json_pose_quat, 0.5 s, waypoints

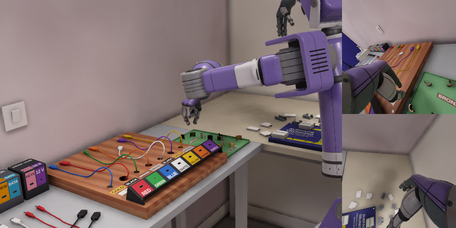R 562 -368 437, -44 18 -88, 83 -29 -47, 96, tips 15 -12 123, 21 106 124, 4 106 125, -13 107 122. L 520 215 128, 1 2 -100, -20 -98 -2, 5, tips 15 -33 124, 16 -61 126, 6 -44 74, -10 -40 66. Base. Camera -764 1141 645, 80 -52 -29, -55 -83 -5
{"right": {"position": [0.562, -0.368, 0.437], "rotation": [0.206, -0.793, -0.557, 0.133], "gripper": 0.096, "thumb": [0.015, -0.012, 0.123], "index": [0.021, 0.106, 0.124], "middle": [0.004, 0.106, 0.125], "ring": [-0.013, 0.107, 0.122]}, "left": {"position": [0.520, 0.215, 0.128], "rotation": [0.012, -0.995, 0.098, -0.002], "gripper": 0.005, "thumb": [0.015, -0.033, 0.124], "index": [0.016, -0.061, 0.126], "middle": [0.006, -0.044, 0.074], "ring": [-0.010, -0.040, 0.066]}, "base": [0.000, 0.000, 0.000]}

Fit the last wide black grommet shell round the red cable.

{"right": {"rotation": [0.206, -0.793, -0.557, 0.132]}, "left": {"position": [0.558, 0.079, 0.051], "rotation": [0.070, -0.996, 0.049, -0.005], "thumb": [0.015, -0.032, 0.124], "ring": [-0.010, -0.040, 0.067]}}
